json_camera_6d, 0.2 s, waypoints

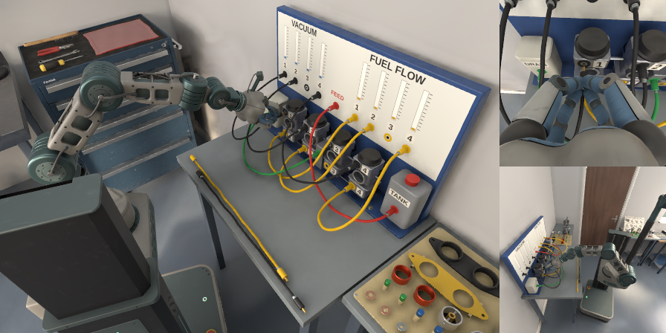R 77 -177 1108, 67 11 73, 9 97 -22, 4, tips 0 -8 159, 11 0 159, 0 15 157, -14 0 157. Base. Camera 800, -7 -72 -70
{"arm": {"position": [0.077, -0.177, 1.108], "rotation": [0.737, -0.217, -0.641, 0.091, 0.970, -0.224], "gripper": 0.004, "thumb": [0.000, -0.008, 0.159], "index": [0.011, 0.000, 0.159], "middle": [0.000, 0.015, 0.157], "ring": [-0.014, 0.000, 0.157]}, "base": [0.000, 0.000, 0.000]}

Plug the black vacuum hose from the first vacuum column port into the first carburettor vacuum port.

{"arm": {"position": [0.085, -0.182, 1.110], "rotation": [0.736, -0.215, -0.642, 0.096, 0.972, -0.216], "gripper": 0.000, "thumb": [0.000, 0.002, 0.155], "index": [-0.002, 0.000, 0.152], "middle": [0.000, 0.007, 0.153], "ring": [-0.006, 0.000, 0.154]}, "base": [0.000, 0.000, 0.000]}
